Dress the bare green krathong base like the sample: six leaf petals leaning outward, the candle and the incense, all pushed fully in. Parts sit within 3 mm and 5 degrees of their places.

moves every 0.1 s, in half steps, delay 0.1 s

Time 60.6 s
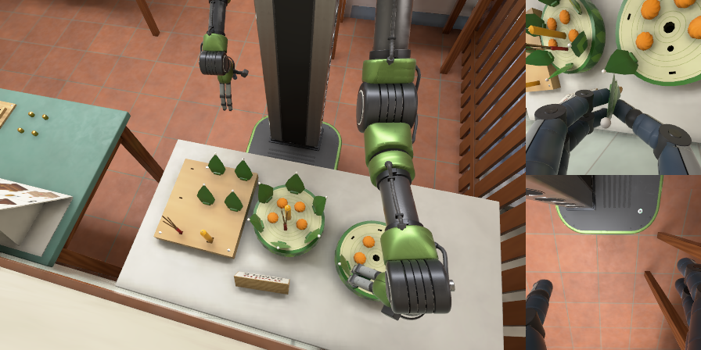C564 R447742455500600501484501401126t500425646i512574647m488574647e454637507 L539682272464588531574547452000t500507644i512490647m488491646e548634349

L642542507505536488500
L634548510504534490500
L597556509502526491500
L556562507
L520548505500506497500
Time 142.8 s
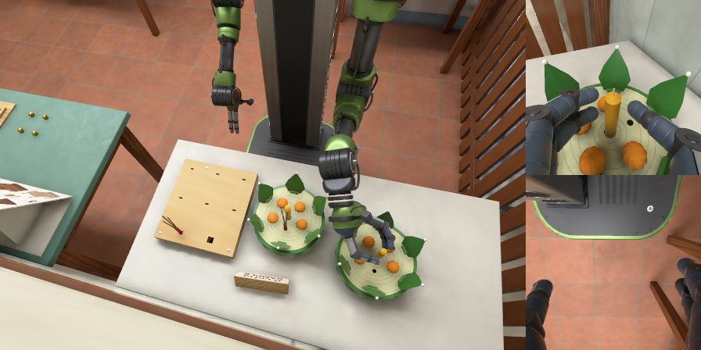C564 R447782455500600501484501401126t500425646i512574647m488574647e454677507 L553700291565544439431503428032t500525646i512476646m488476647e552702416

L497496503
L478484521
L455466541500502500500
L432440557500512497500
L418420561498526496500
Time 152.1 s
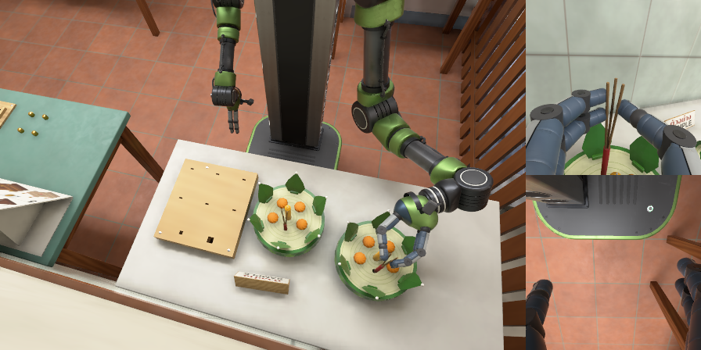C564 R447782455500600501485501401126t500425646i512574647m488574647e454677507 L552678284442511419419499558008t500512645i512487647m488487647e563698392

L500518500t500493497m500507497
L499518501
L499514501
hold
hold
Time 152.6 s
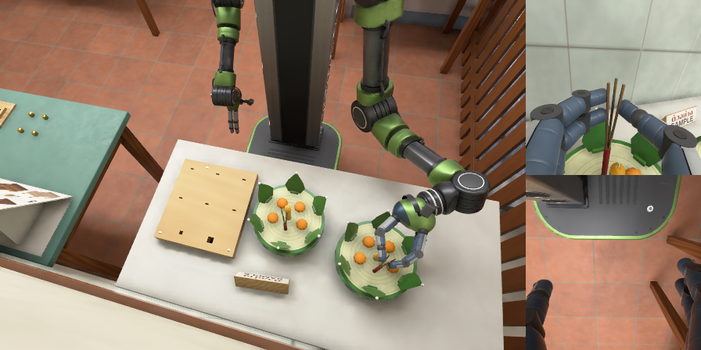C564 R447782455500600501484501401126t500425646i512574647m488574647e454677507 L552682284442512419419498558008t500513645i512487646m488487646e563699393

hold
L499508501
L499518501
L499526501
L499524501499500501500
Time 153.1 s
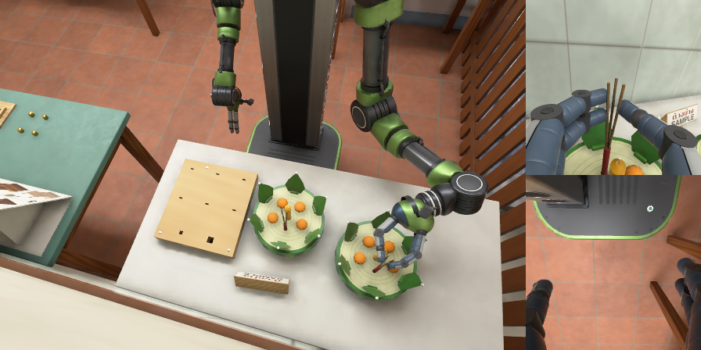C564 R447782455500600501484501401126t500425646i512574647m488574647e454677507 L552685284442512419418498558008t500513645i512487646m488488646e563699394

L499520501
L500514500
L500504500
hold
hold
Lt500494498i500507497m500504498
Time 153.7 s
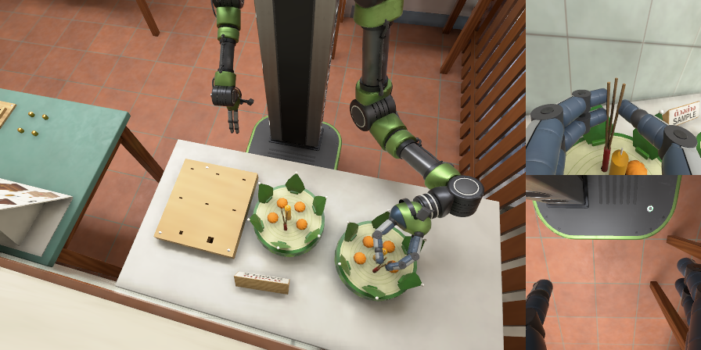C564 R447782455500600501484501401126t500425646i512574647m488574647e454677507 L552688284442511419418498558008t500513645i512487646m488488646e562699394

Lt500498499i500502499m500501499
L499498501t500501500i500499500m500499500
Lt500502500i500498500m500498500
Lt500503500i500497500m500497500
Lt500504500i500496500m500496500
Lt500510500i500491500m500491500
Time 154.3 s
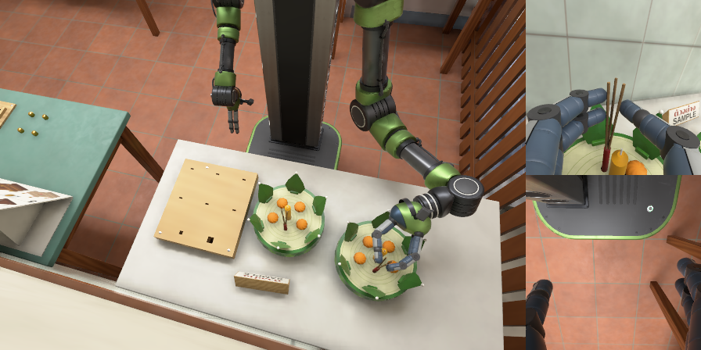C564 R447782455500600501484501401126t500425646i512574647m488574647e454677507 L552688284442511419418498558014t500516646i512484647m488485646e562699394

hold
hold
hold
hold
hold
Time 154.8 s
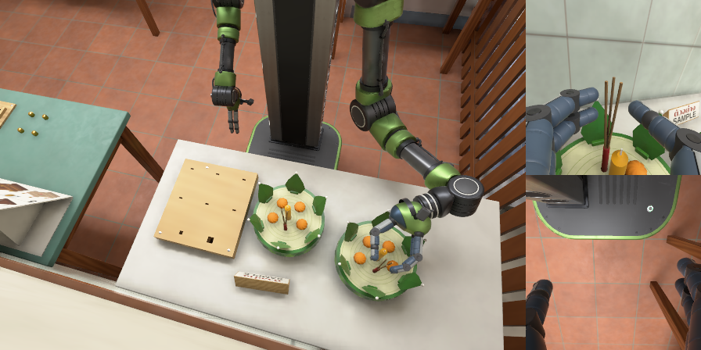C564 R447782455500600501484501401126t500425646i512574647m488574647e454677507 L552688284442511419418498558031t500525646i512476647m488477646e562699394

hold
L503498497
L505500494t500495500i500504500m500503501
Li500505500m500504501
Lt500495500i500505500
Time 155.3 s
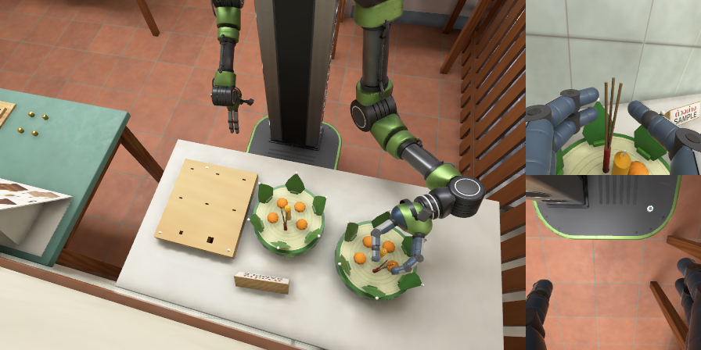C564 R447782455500600501484501401126t500425646i512574647m488574647e454677507 L553688283442511419419498558028t500523646i512477647m488477647e562699394

Lt500495500i500505500m500506500
Lt500495500i500505500m500506500
Lt500495500i500505500m500506500
Lt500495500i500505500m500506500
Lt500495500i500505500m500506500
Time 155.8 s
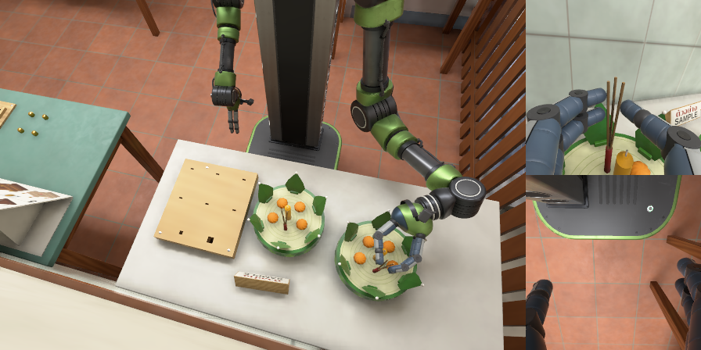C564 R447782455500600501484501401126t500425646i512574647m488574647e454677507 L553688283442511419418498558013t500515646i512485647m488485647e563699393

Lt500494500i500505500m500506500
Lt500498499i500502499m500502499
Lt500495497i500504498m500504498
Lt500492496i500506497m500507497
L499498501t500490496i500507497m500507497
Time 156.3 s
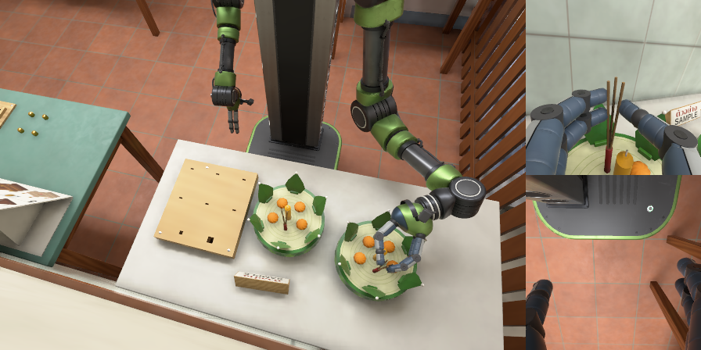C564 R447782455500600501484501401126t500425646i512574647m488574647e454677507 L553688283442511419418498558009t500513646i512487647m488488647e563699393

L499498504497500500500m500508497
L499498507493500502500
L499500507
L500500506
hold
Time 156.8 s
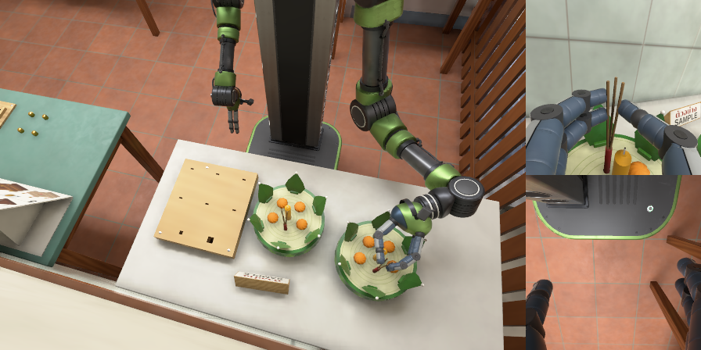C564 R447782455500600501485501401126t500425646i512574647m488574647e454677507 L553688283442509419418499558008t500513645i512487647m488488647e562699394

Lt500494497i500505498m500506497
Lt500498499i500502499m500502499
Lt500501500i500499500m500499500
Lt500502500i500498500m500498500
Lt500503500i500497500m500497500
Lt500504500i500496500m500496500
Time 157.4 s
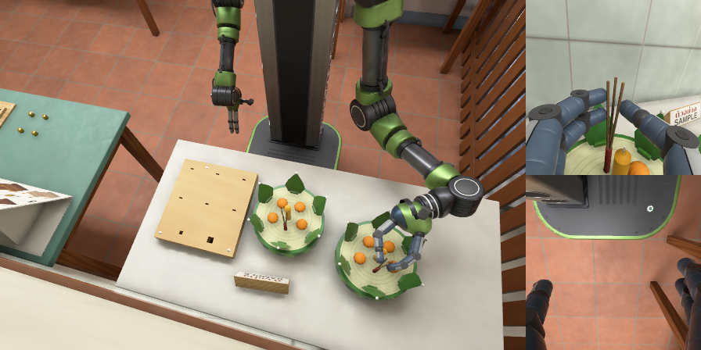C564 R447782455500600501484501401126t500425646i512574647m488574647e454677507 L553688284442509419418499558012t500515645i512485647m488486647e562699395

Lt500510500i500490500m500489500
Li500492500m500491500
hold
Li500498500
hold
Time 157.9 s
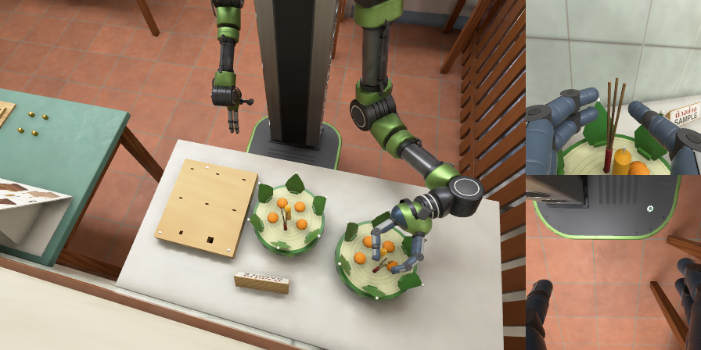C564 R447782455500600501484501401126t500425646i512574647m488574647e454677507 L553688284442509419418499558031t500525645i512476647m488477647e562699395

hold
hold
L518496527
L538490556
L558472585
L566448594t500504500i500496500m500496500
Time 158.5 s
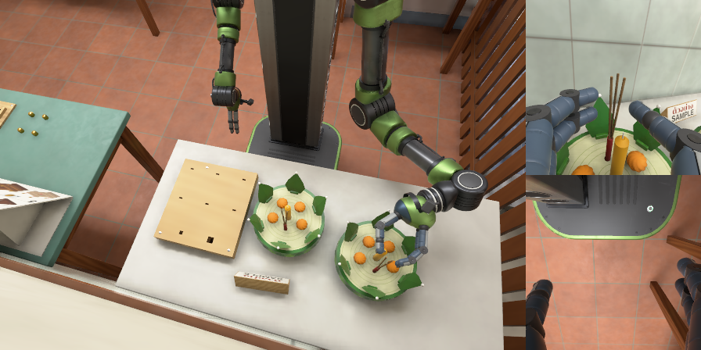C564 R447782455500600501485501401126t500425646i512574647m488574647e454677507 L557687289442509419418499558032t500525645i512476647m488476647e562699397

L558414582t500512500i500488500m500488500
L544392564t500513500i500487500m500487500
L529390542t500510500i500490500
L518408527
L508442515
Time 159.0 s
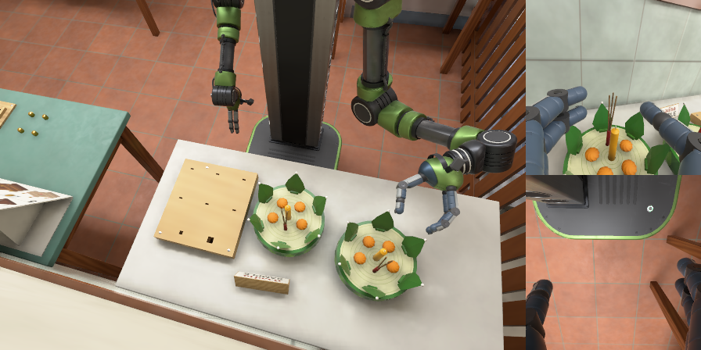C564 R447782455500600501484501401126t500425646i512574647m488574647e454677507 L567668304442509419418499558057t500538645i512464647m488464647e564700400

hold
hold
hold
hold
hold
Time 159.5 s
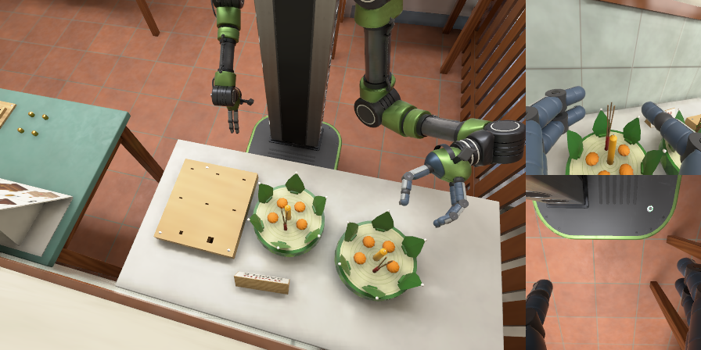C564 R447782455500600501484501401126t500425646i512574647m488574647e454677507 L568663305442509419419499558059t500539645i512463647m488463647e566699398

hold
hold
hold
hold
hold
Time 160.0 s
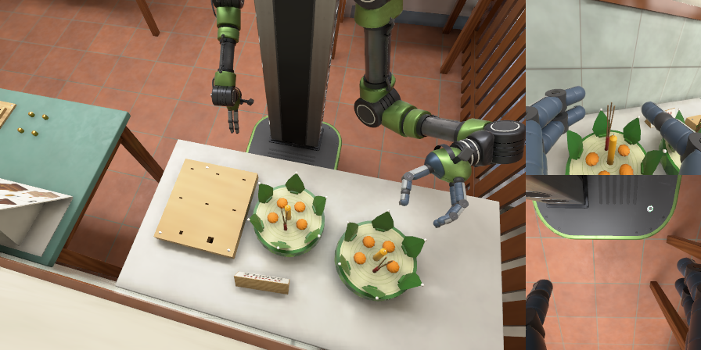C564 R447782455500600501485501401126t500425646i512574647m488574647e454677507 L568663305442508419419499558059t500539645i512463647m488463647e566699398

done
